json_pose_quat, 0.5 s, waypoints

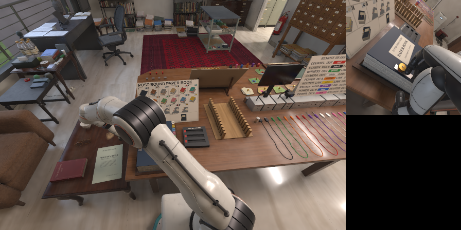R 508 350 83, 0 0 -100, 2 -100 0, 32, tips 23 31 156, 22 106 159, 9 62 105, -14 57 94, -30 55 85. Base. Camera 20 152 802, 68 -5 -73, -8 -100 0
{"arm": {"position": [0.508, 0.350, 0.083], "rotation": [0.000, 1.000, 0.009, 0.001], "gripper": 0.032, "thumb": [0.023, 0.031, 0.156], "index": [0.022, 0.106, 0.159], "middle": [0.009, 0.062, 0.105], "ring": [-0.014, 0.057, 0.094], "little": [-0.030, 0.055, 0.085]}, "base": [0.000, 0.000, 0.000]}

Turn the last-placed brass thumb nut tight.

{"arm": {"position": [0.547, 0.344, 0.081], "rotation": [-0.001, 1.000, 0.009, -0.001], "gripper": 0.030, "index": [0.022, 0.102, 0.158], "ring": [-0.014, 0.058, 0.094], "little": [-0.030, 0.055, 0.084]}}
